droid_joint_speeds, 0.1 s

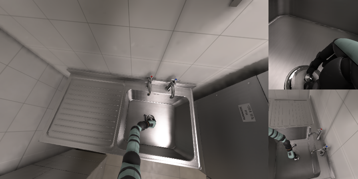R joints 1 7 37 38 -20 80, 352 -163 32, 38 2 -92, -8 -100 -5, 6, tips 15 31 124, 22 60 125, 5 45 62, -12 43 55, -28 40 51. Torso joints 410. Base. Camera 257 8 1054, 38 5 -92, 14 -99 0

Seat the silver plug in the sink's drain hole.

[-0.02, 0.14, -0.36, -0.04, 0.17, 0.15, 1.00, 0.000, 0.000, 0.000, 0.000, 0.000, 0.000, 0.000, 0.000, 0.000, 0.000, 0.000, 0.000, 0.000, 0.000, 0.000, 0.000, 0.000, 0.000, 0.00]
